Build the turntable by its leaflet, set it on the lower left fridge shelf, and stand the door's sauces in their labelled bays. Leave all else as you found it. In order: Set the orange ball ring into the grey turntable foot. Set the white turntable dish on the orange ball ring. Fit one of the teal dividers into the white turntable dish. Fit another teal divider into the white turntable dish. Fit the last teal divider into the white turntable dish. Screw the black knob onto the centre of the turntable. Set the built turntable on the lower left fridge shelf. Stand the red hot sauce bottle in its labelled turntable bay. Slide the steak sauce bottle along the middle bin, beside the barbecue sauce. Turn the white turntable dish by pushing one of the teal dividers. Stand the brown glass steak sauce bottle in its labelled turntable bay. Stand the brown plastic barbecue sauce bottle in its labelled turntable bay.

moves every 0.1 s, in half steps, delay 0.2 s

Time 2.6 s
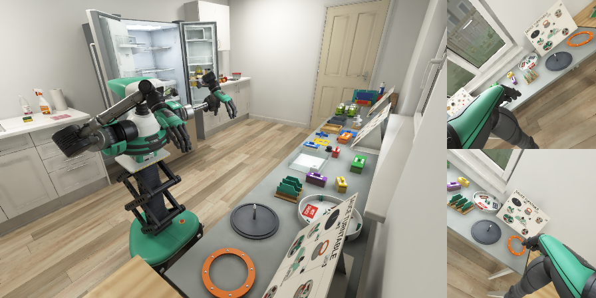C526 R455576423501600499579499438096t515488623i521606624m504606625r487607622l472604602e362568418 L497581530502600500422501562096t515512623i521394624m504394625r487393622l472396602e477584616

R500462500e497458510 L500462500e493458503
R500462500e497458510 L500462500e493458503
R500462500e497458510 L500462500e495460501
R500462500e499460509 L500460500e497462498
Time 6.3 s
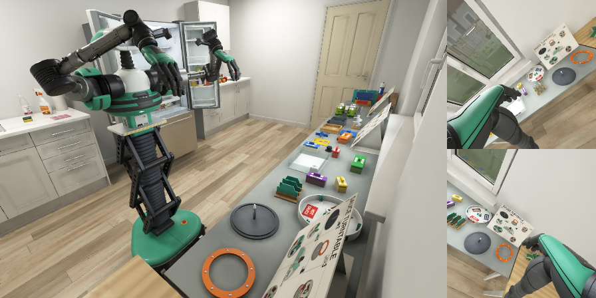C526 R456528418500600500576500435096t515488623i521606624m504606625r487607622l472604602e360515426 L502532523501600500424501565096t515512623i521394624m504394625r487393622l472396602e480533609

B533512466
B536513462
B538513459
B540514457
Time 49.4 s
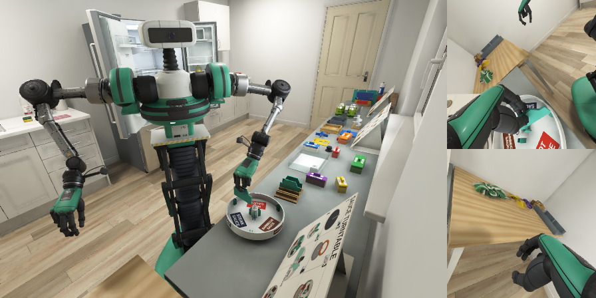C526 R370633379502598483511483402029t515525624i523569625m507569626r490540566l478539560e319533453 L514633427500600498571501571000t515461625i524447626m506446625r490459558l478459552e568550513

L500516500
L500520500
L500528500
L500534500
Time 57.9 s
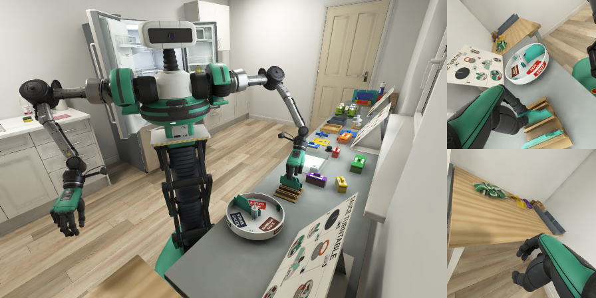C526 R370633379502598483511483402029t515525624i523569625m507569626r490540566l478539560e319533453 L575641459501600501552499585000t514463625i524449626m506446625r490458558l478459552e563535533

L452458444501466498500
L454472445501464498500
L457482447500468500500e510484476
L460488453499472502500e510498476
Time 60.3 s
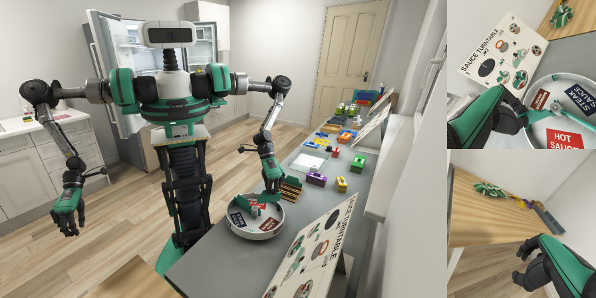C526 R370633379502598483511483402029t515525624i523569625m507569626r490540566l478539560e319533453 L541633420502600500470501595000t514463624i523449626m506446625r490458558l478459552e569545512

L500506496498486496500
L501510498498490499500
L502514501
L500518500
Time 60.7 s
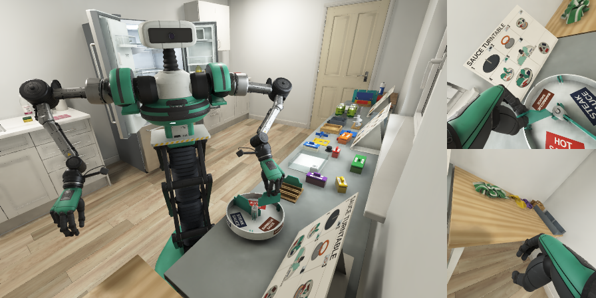C526 R370633379502598483511483402029t515525624i523569625m507569626r490540566l478539560e319533453 L542634419503600498459503591000t514463624i523449626m506446625r490458558l478459552e568548510

L498520499
L500528500
L502534501
L500534500
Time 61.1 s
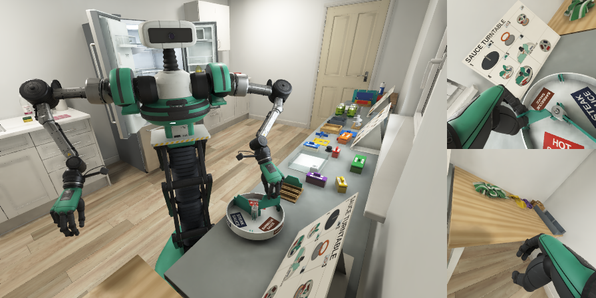C526 R370633379502598483511483402029t515525624i523569625m507569626r490540566l478539560e319533453 L542638419503600498457503590000t514463624i523449626m506446625r490458558l478459552e568550509

L502530501
L502522501
hold
L501508503
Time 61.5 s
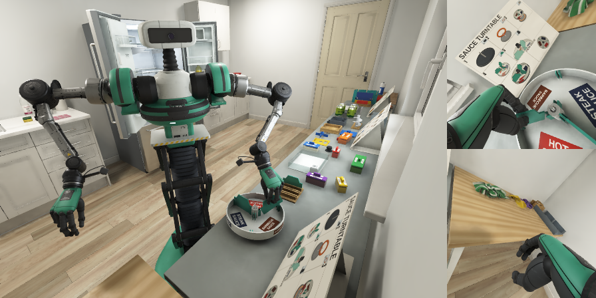C526 R370633379502598483511483402029t515525624i523569625m507569626r490540566l478539560e319533453 L542644418503600498458504590000t516463624i523449626m506447624r490458558l478459552e568553507

hold
hold
hold
L501492503
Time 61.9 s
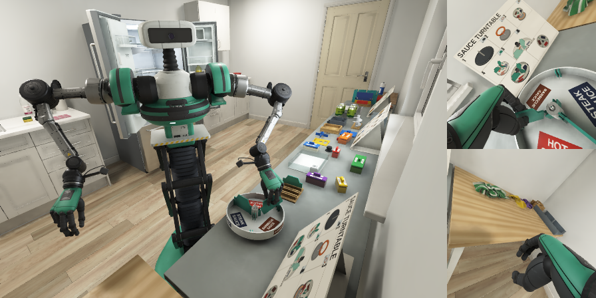C526 R370633379502598483511483402029t515525624i523569625m507569626r490540566l478539560e319533453 L542645418503600498457504590000t516463624i523449626m506447624r490458558l478459552e568553507

L498478503t500491498
L499470502
L499470502
L499478502
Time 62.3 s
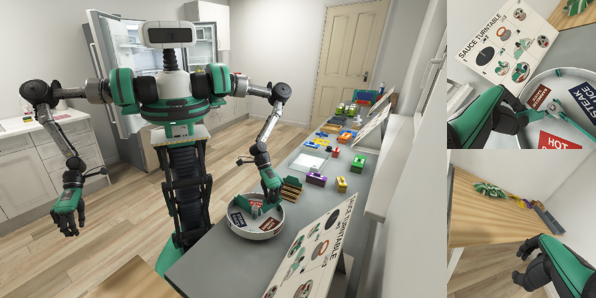C526 R370633379502598483511483402029t515525624i523569625m507569626r490540566l478539560e319533453 L542643419503600498457503590000t515463625i523449626m506446624r490458558l478459552e568552507

L497488501
hold
hold
hold
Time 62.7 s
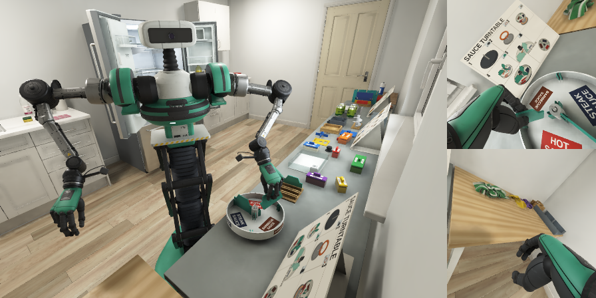C526 R370633379502598483511483402029t515525624i523569625m507569626r490540566l478539560e319533453 L541639419503600498457503590000t515463625i523449626m506446624r490458558l478459552e568550509

hold
L500500500498496503500
L501500498496494507500
L501500498495492509500
L501500498497492510500
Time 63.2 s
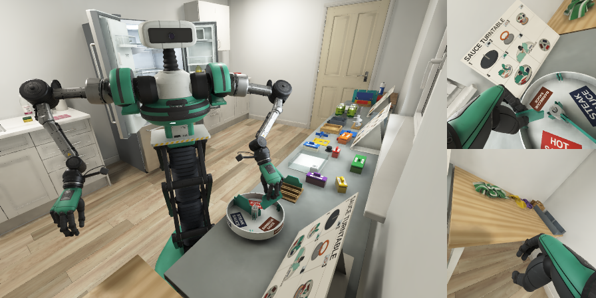C526 R370633379502598483511483402029t515525624i523569625m507569626r490540566l478539560e319533453 L541639419502600497456503590000t515463625i523449626m506446624r490458558l478459552e568550509

L500504500498494508500
L500510500498496503500
L500524500
L500534500
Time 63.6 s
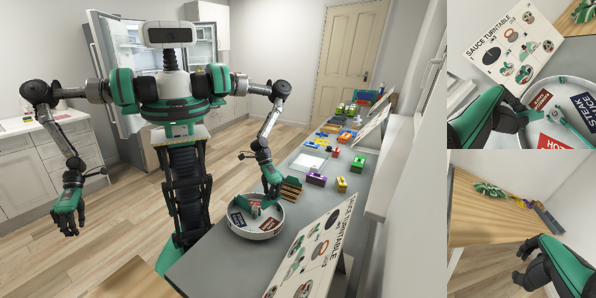C526 R370633379502598483511483402029t515525624i523569625m507569626r490540566l478539560e319533453 L541639419496600495452503587000t515463625i523449626m506446624r490458558l478459552e568550510

L500532500
L500524500
L499516502
L499512502
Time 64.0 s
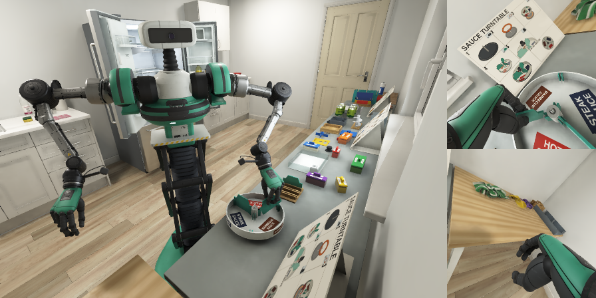C526 R370633379502598483511483402029t515525624i523569625m507569626r490540566l478539560e319533453 L541645419496600494451503587000t515463625i523449626m506446624r490458558l478459552e568553508

hold
hold
hold
L501492503
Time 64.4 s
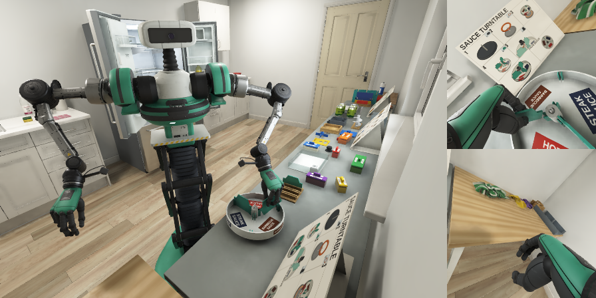C526 R370633379502598483511482402029t515525624i523569625m507569626r490540566l478539560e319533453 L541646418496600494451503587000t514463625i523449626m506447624r490458558l478459552e568553507

L500478504
L499466502
L497462501
L497464501
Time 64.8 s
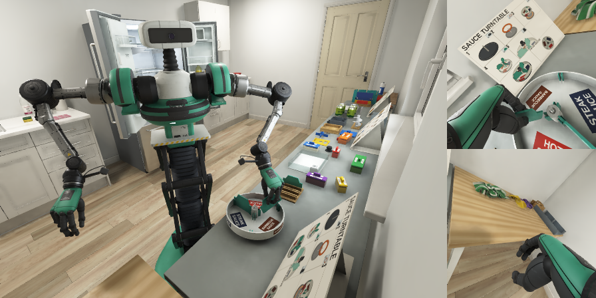C526 R370633378502598483511483402029t515525624i523569625m507569626r490540566l478539560e319533453 L541643419496600494451503587000t514463625i523449626m506446624r490458558l478459552e568552508

L499468502
L500478500
L500490500498500499500
hold
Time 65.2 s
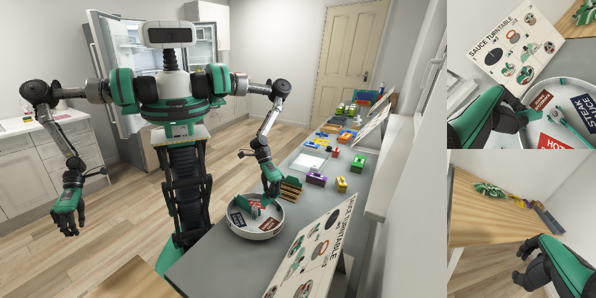C526 R370633379502598483511483402029t515525624i523569625m507569626r490540566l478539560e319533453 L541636419496600494451503587000t514463625i523449626m506446624r490458558l478459552e568549511

hold
hold
hold
L500500500499502506500
L503500499497504512500
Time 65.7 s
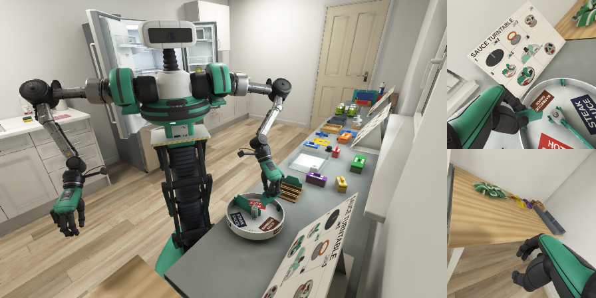C526 R370633379502598483511483402029t515525624i523569625m507569626r490540566l478539560e319533453 L541636419496600493451504587000t514463625i523449626m506446624r490458558l478459552e568548511

L503502499497504517500
L503504499495506520500
L503504499494508522500t501490497m500503499
L503504499494508522500
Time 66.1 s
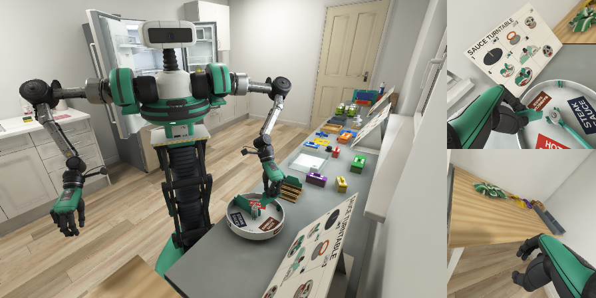C526 R370633379502598483511483402029t515525624i523569625m507569626r490540566l478539560e319533453 L541636419487599492453501588000t514463625i523449626m506446624r490458558l478459552e568547513

L504504498494506522500
L505504499494506522500
L503504499494508522500
L503504499494508522500
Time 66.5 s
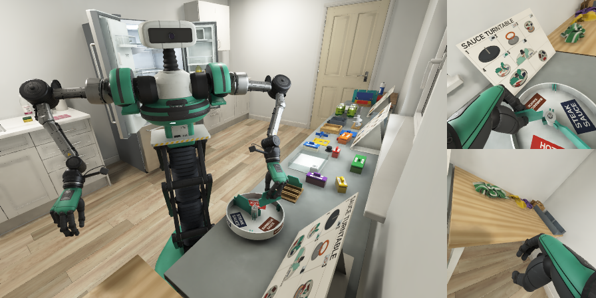C526 R370633379502598483511483402029t515525624i523569625m507569626r490540566l478539560e319533453 L541637419470595489458497591000t514463625i523449626m506446625r490458558l478459552e568544515

L504504498494506518500
L504502498495502513500
L501502498498502508500
L500500500
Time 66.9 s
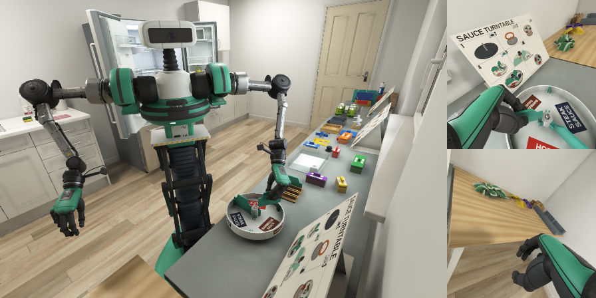C526 R370633379502598483511483402029t515525624i523569625m507569626r490540566l478539560e319533453 L541638418457589487463495593000t514463625i523449626m506446625r490458558l478459552e568544515

hold
hold
hold
L499502502500496500500
L500506504501494498500
